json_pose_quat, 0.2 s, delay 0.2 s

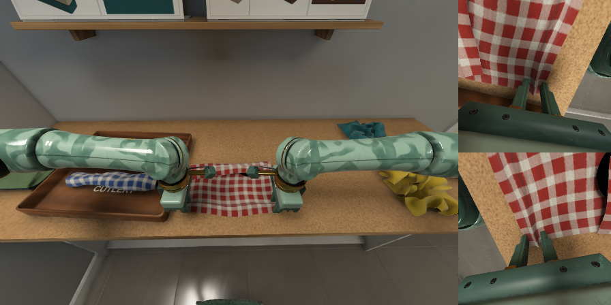R 400 -138 833, 1 1 -100, 100 0 1, 24. L 401 129 833, 0 0 -100, -100 0 0, 23. Base. Head 0 46. Camera 192 0 1267, 70 0 -72, 0 -100 0
{"right": {"position": [0.400, -0.138, 0.833], "rotation": [0.002, -0.708, -0.706, -0.007], "gripper": 0.024}, "left": {"position": [0.401, 0.129, 0.833], "rotation": [0.002, -0.707, 0.707, 0.000], "gripper": 0.023}, "base": [0.000, 0.000, 0.000], "head": [0.001, 0.799]}

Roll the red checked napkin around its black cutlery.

{"right": {"position": [0.402, -0.139, 0.830], "rotation": [0.001, -0.709, -0.706, -0.007], "gripper": 0.018}, "left": {"position": [0.402, 0.129, 0.831], "gripper": 0.018}}
